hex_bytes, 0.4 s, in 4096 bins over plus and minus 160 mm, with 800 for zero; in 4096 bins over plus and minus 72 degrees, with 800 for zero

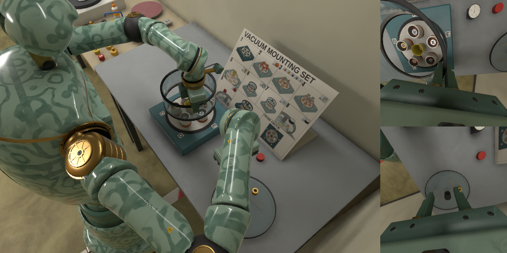R 88 682 336, 1 100 0, 89 -1 45, 47. L -20 652 547, 0 100 4, 26 4 -97, 7. Base. Camera 842, -5 81 58, 100 6 0

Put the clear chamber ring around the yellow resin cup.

8008008008008008009187FE809858800800800FFF800800800
